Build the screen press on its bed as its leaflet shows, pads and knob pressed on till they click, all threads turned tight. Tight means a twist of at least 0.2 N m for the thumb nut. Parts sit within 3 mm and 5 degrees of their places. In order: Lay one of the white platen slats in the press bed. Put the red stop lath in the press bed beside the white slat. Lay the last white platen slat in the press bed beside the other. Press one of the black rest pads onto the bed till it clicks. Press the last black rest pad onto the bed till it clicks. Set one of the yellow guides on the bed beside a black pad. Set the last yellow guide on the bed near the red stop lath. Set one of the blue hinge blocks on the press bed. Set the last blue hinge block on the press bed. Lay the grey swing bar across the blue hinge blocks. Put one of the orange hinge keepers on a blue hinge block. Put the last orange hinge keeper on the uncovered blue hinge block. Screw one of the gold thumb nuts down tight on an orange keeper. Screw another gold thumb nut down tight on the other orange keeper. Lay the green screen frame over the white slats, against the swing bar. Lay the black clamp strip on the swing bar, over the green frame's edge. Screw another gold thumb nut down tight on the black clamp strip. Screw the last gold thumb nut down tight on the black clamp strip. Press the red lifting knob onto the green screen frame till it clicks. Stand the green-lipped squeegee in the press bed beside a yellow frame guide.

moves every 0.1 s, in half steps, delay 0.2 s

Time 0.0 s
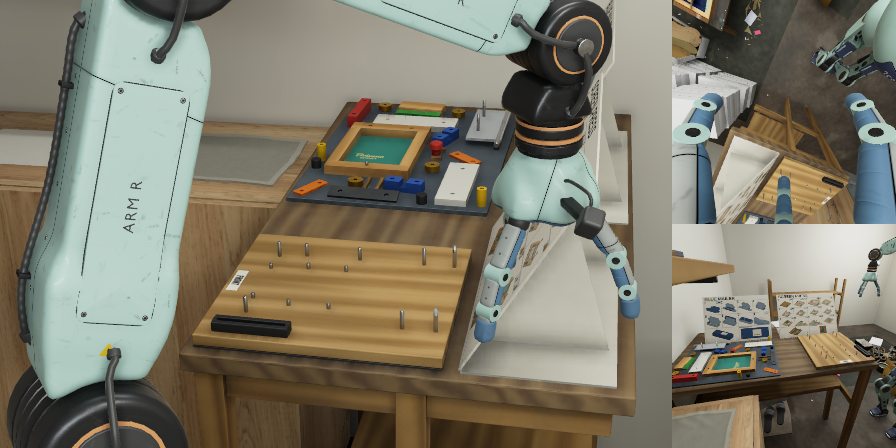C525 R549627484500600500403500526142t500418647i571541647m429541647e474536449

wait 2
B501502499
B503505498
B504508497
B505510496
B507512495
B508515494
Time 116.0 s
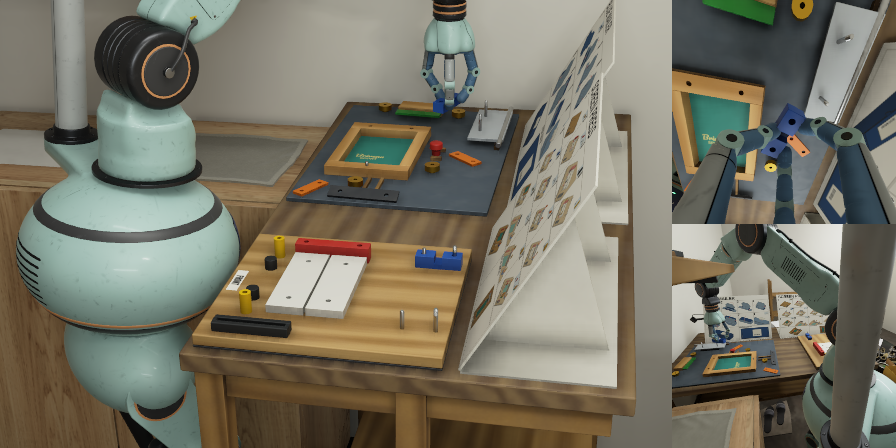C525 R549664740500600501585500447027t500487646i521514647m478514647e489557692

R486498392500466500500
R485500384499464502500
R484500381499462502500
R485500379498460499500
R487500380498460499500
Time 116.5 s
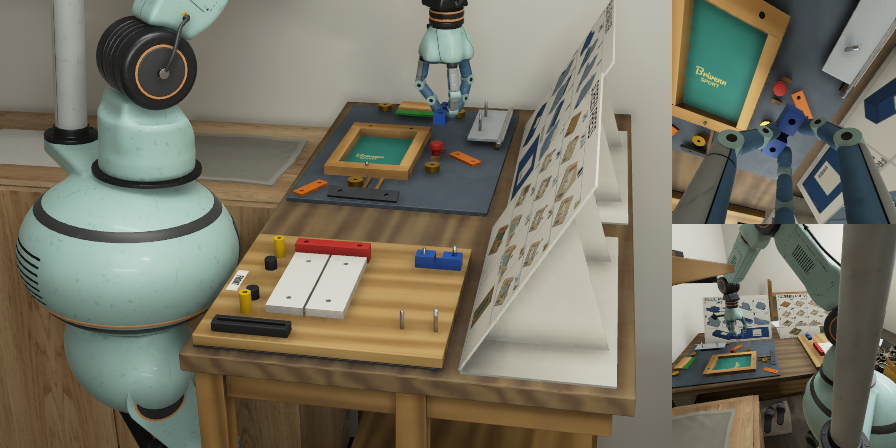C525 R545663713500600501597501474027t500487646i521514647m478514647e485546677

R486500382499462502500
R485500384499462502500
R484500381497462500500
R486500382498462499500
R485500379500462500500
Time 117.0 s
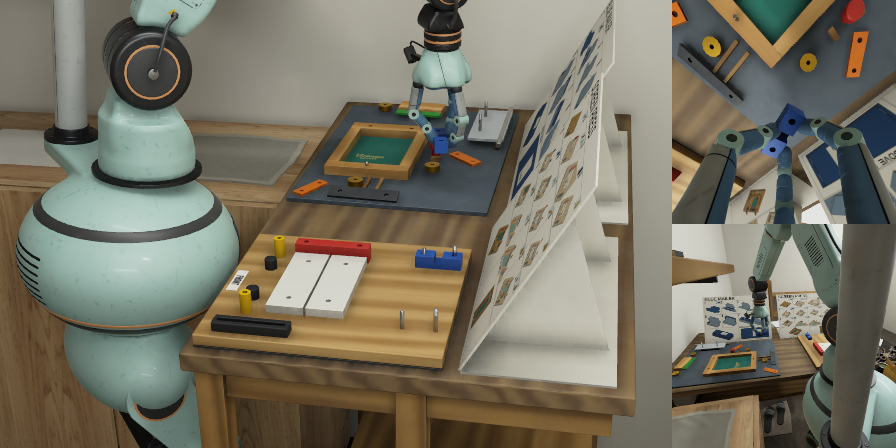C525 R541663683500600501600500508027t500487646i521514647m478514647e481539665

R486498382499462502500
R486500382497462500500
R486500382498462499500
R486500382498462499500
R486500382497462500500
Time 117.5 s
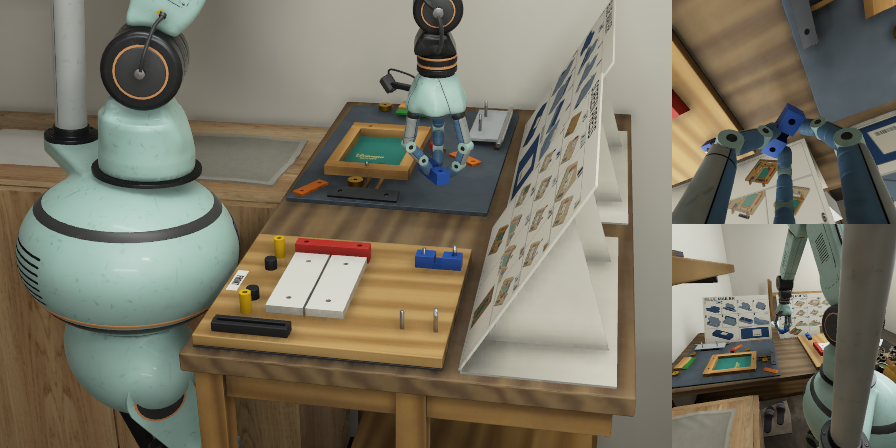C525 R536663647500600502589499545027t500487646i521514647m478514647e478536650

R489500381497460500500
R488500379497460500500
R487500380500462500500
R487500380500462500500
R487500380497462500500
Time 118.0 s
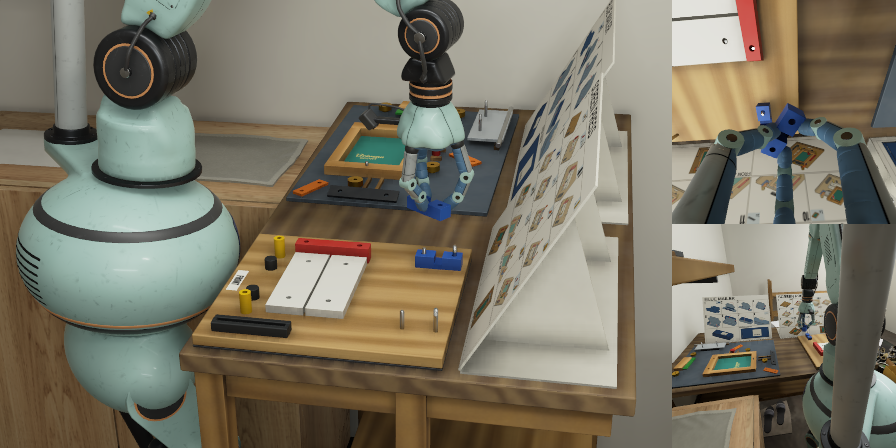C525 R532663614500600502567499574027t500487646i521514647m478514647e478537636

R487500380497462500500
R487500380498462499500
R487502383498462499500
R489512399497468500500
R491524423499476502500
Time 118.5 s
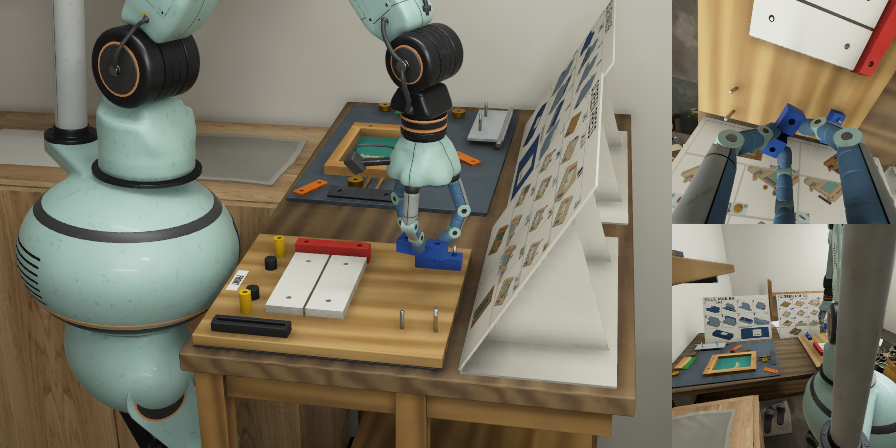C525 R528663582500600502536498593027t500487646i521514647m478514647e479542620

R497532456500484500500
R500534483
R500520497
R500506500
hold
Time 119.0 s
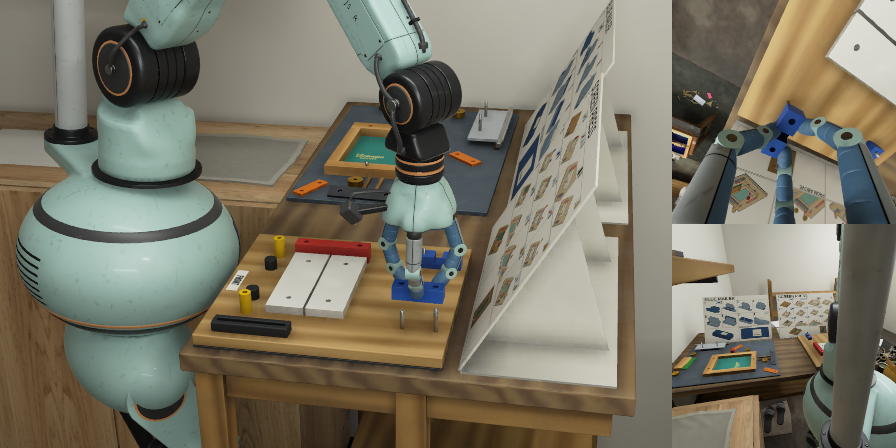C525 R526670567499600502521498598027t500487646i521514647m478514647e482547612

hold
R502508501
R502514501
R502518501
R500518500
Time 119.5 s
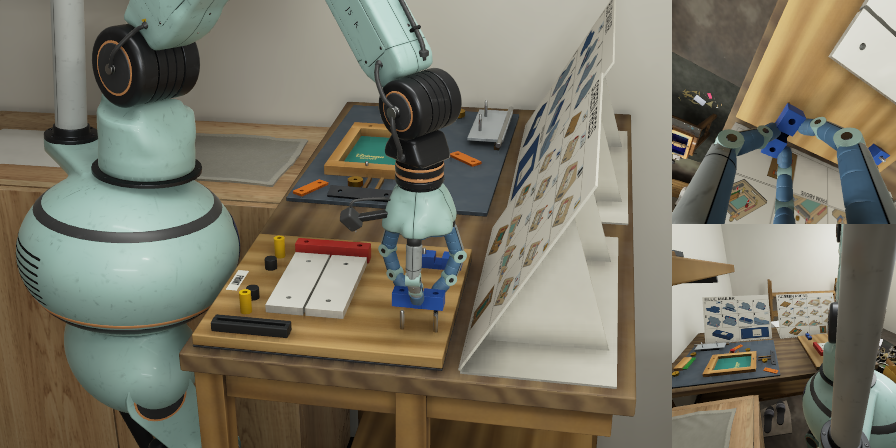C525 R526671567500600502521498598027t500487646i521514647m478514647e482548611

R500522500
R500526500
R500528500
R500526500
R500516500
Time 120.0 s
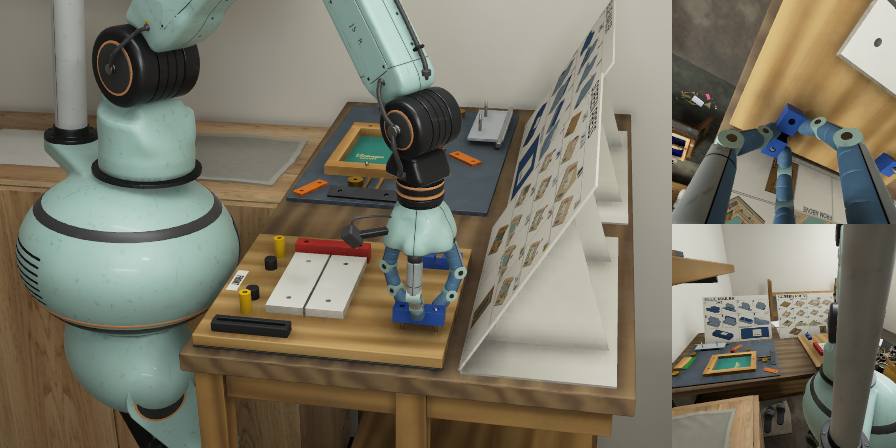C525 R526678568499600502521498598027t500487646i521514647m478514647e485551609

hold
hold
Rt500509495i500499500m500499500
Rt500503499
Rt500499500i501500500m499500500
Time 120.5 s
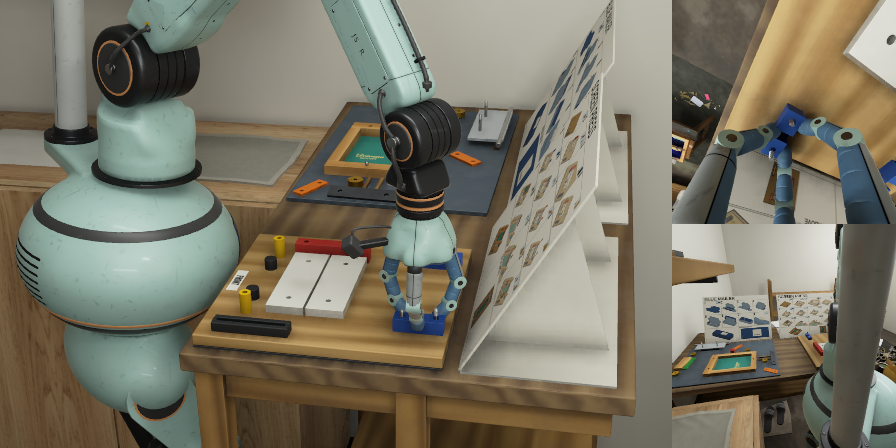C525 R526680568500600502521498598027t500487646i521514647m478514647e486552608

Rt500496500i503501500m497501500
Rt500494500i505502500m495502500
Rt500484500i508503500m492503500
Rt500482500i504501499m497500499
Rt500482500i499498499m501498499
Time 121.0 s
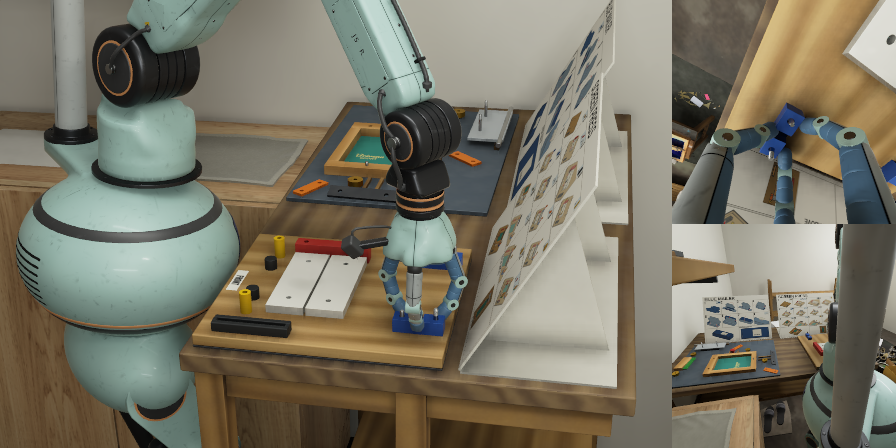C525 R526680568499600502521498598037t500482645i526517647m474516647e486553608

Rt500496501
Rt500503501i498498500
hold
Rt500503500
hold
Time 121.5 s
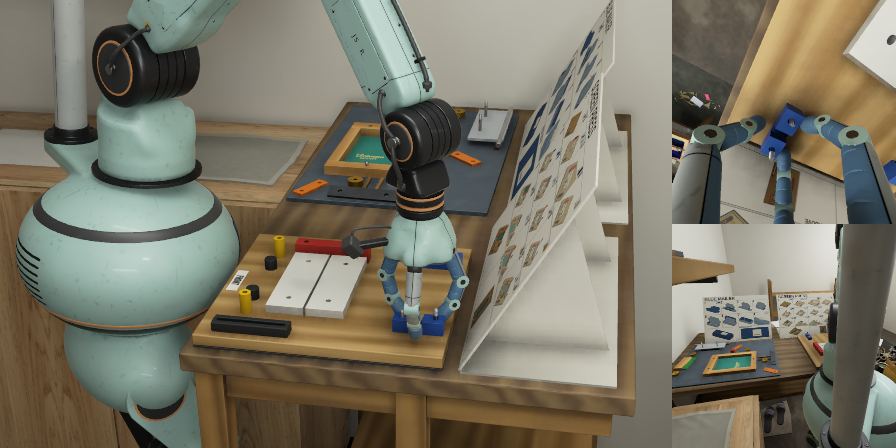C525 R526680568500600502521498598044t500470647i525515646m474515646e486552608

R500498500t500494500i506503500m495503500
R500480500t500482500i516509500m485509500
R499460502t500472500i525514500m476514500
R501436508500498500500
R505422523500494500500
R513442561500486500500
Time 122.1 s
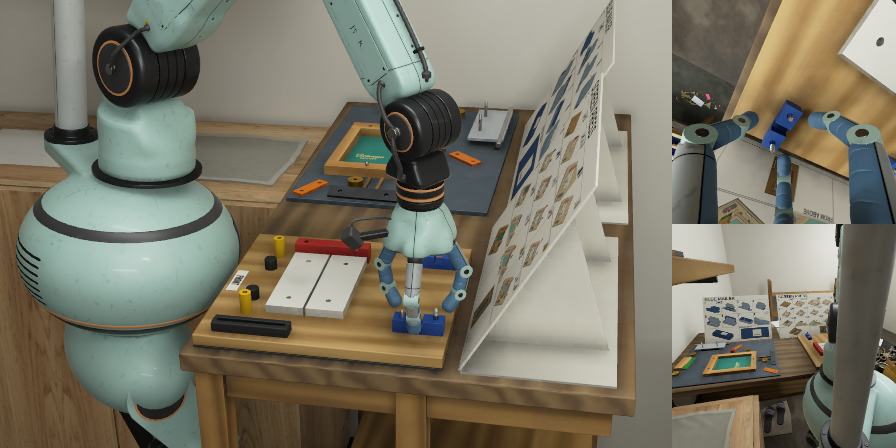C525 R526674568500600502521498598084t500449647i543525647m457525647e483548612

R520472600500476500500m498501500
R526490622500472500500
R528498626501470498500
R525502623501470498500
R525502623501470498500
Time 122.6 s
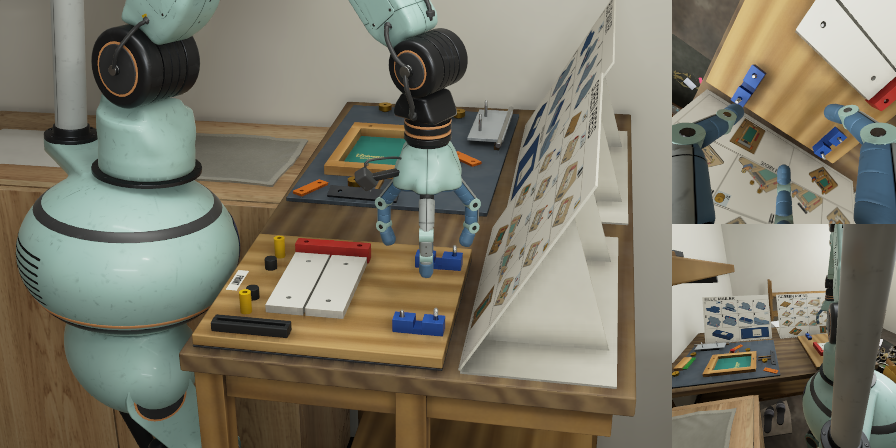C525 R531663591500600501502499600101t500442647i551529646m450529647e480540628

R527500625502472501500
R527500625502472501500
R527500625501470498500
R526500626501470498500
R525500623503472500500
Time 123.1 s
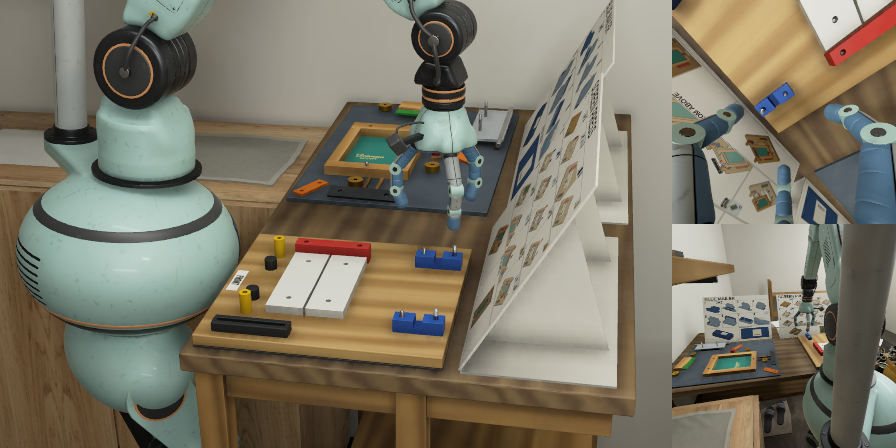C525 R539663625500600500474500597101t500442647i551529646m450529647e481538644

R527500625503472500500
R528502626501472498500
R527502625500472500500
R528500623502470501500
R528500623503470500500
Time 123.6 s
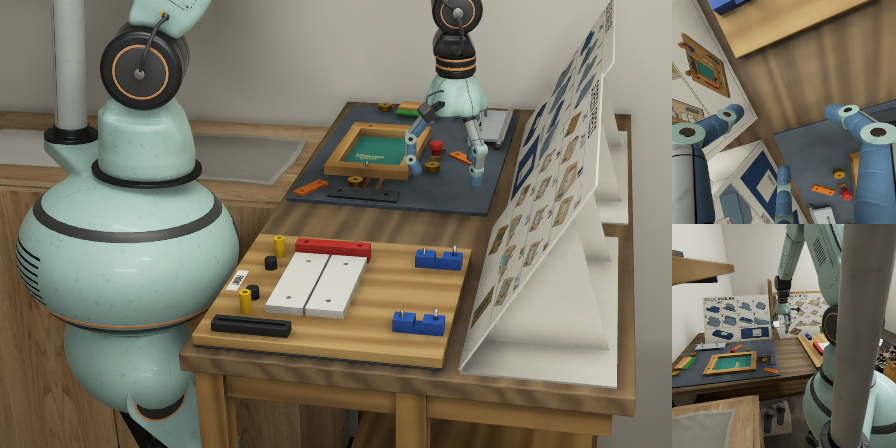C525 R546663659500600500449500586101t500442647i551529646m450529647e484540658

R527500625501470498500
R527500625501472498500
R527500625503472500500
R527502625502472501500
R527502625500472500500
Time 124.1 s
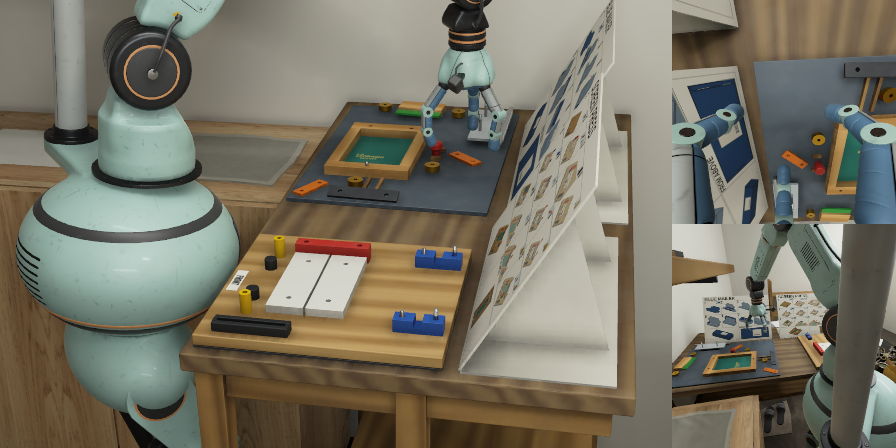C525 R553663694500600500427500569101t500442647i551529646m450529647e489548672

R527500625501470498500
R527500625501470498500
R525500623501472498500
R526500622503472500500
R526502619503472500500
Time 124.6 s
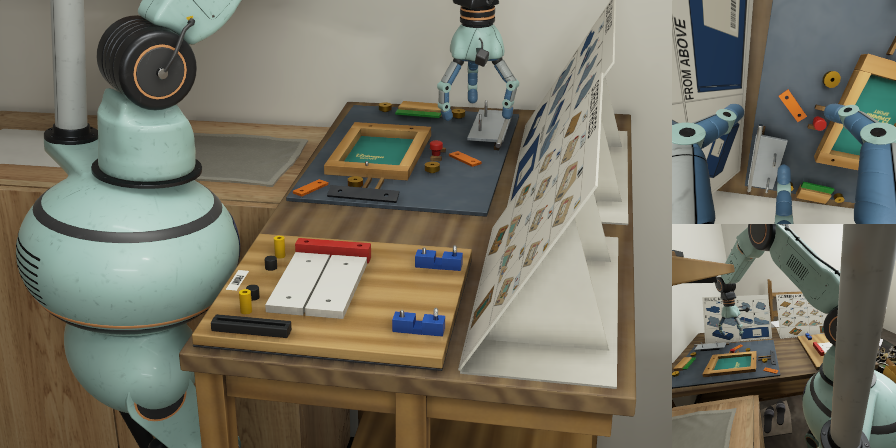C525 R560663725500600499412500548101t500442647i551529646m450529647e494559686

R523514605500476500500
R519524587500480500500
R513532551501488498500
R505534521
R502520504
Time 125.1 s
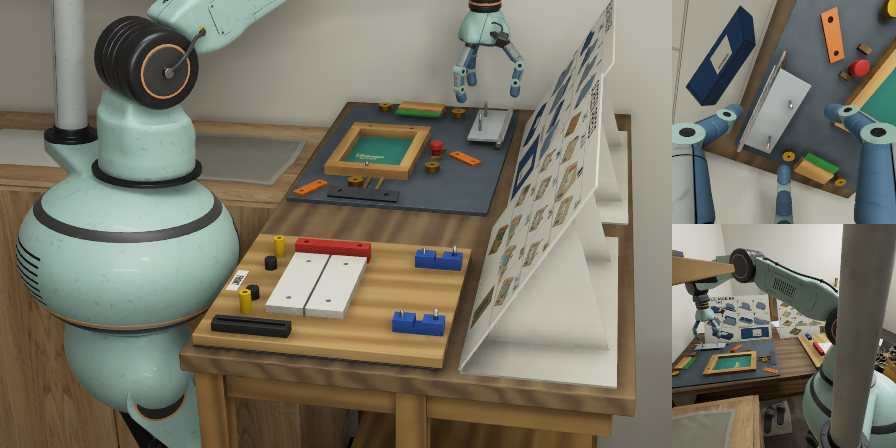C525 R566667756499600499403500524101t500442647i551529646m450529647e501587703

R502508501
hold
R501500498
hold
R500500500
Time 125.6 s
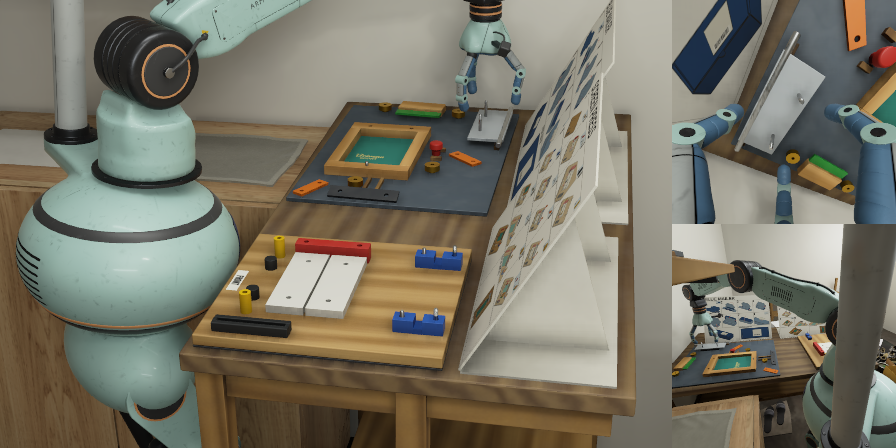C525 R567671758500600500403500524101t500442647i551529646m450529647e501589704

R500510500502500501500
R501520498
R501526498
R500532500
R500534500
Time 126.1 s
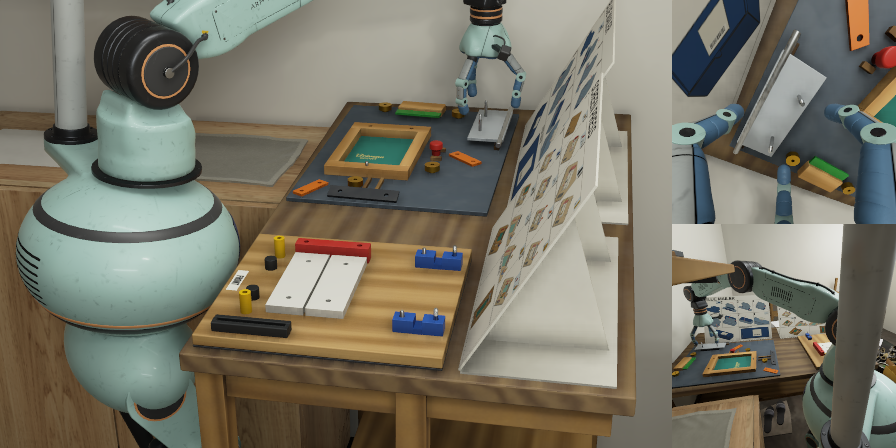C525 R567674757500600500403500524101t500442647i551529646m450529647e502590704

R500534500
R500532500
R500528500
R500516500
hold
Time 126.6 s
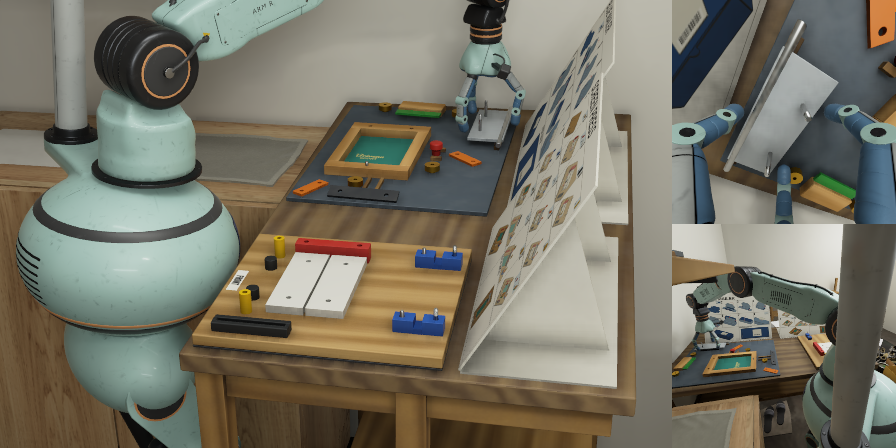C525 R567683757500600500403500524101t500442647i551529646m450529647e503595704

hold
R500500500
Rt500512500i496498500m503498500
Rt500517500
Rm503498500
Rt500518498m503498500
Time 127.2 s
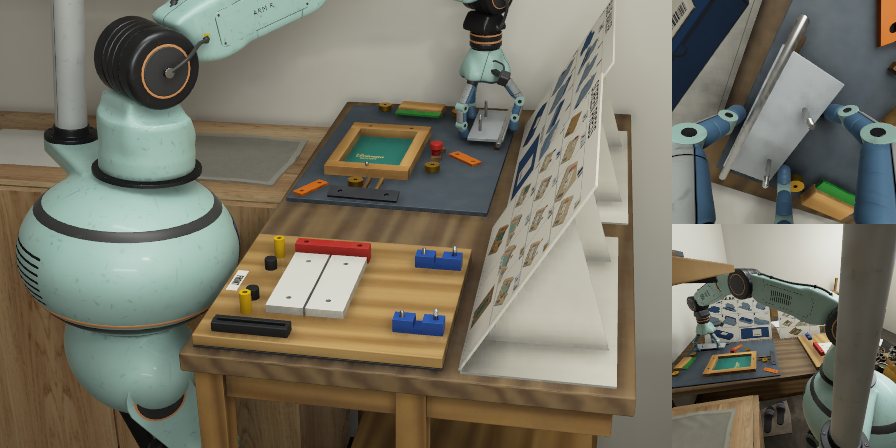C525 R567684757500600500403500524093t500449647i548528646m451528647e503595704

Rt500519498i498496501m504496500
Rt500519497i497493501m505493500
Rt500520496i496489500m506489499
Rt500520496i494485500m506485500
Ri493485500m507485500
hold
